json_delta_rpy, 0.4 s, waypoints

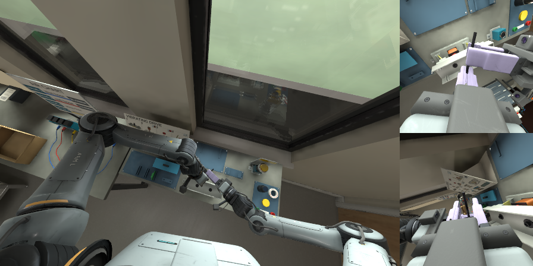R 272 -35 236, 58 74 -34, -21 -26 -94, 30. L 236 -1 234, -21 -27 -94, -59 -74 34, 4. Base. Head 8 69. Camera 215 8 967, 36 5 -93, 14 -99 0

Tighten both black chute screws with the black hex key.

{"right": {"position": {"x": -13.3, "y": -17.2, "z": 7.7}, "rotation": {"roll": -0.3, "pitch": -0.2, "yaw": 0.6}}, "left": {"position": {"x": 0.1, "y": 0.6, "z": 0.1}, "rotation": {"roll": -0.5, "pitch": 0.4, "yaw": -0.4}, "grip": 0.00}, "base": {"forward": 0.3, "left": -0.3, "turn_left": 0.0}}
